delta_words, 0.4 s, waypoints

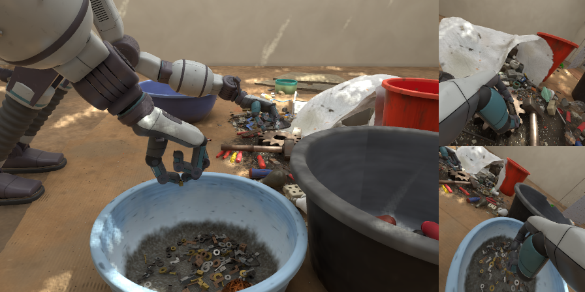R -72 313 561, 1 100 2, 97 -1 25, 0, tips 24 48 134, 27 71 136, 9 56 78. L 214 415 1220, 25 65 -72, -95 0 -32, 20, tips 21 -29 153, 23 -83 155, 9 -56 78. Camera 512, 1 38 92, 100 -2 0

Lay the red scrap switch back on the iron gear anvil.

R left 5 down 98 near 16 tipnear 1 cw 2 tipleft 1t502507496i501494497m500500500 L right 4 down 28 away 5 ccw 1 close 15t501491498i501509498m500500500
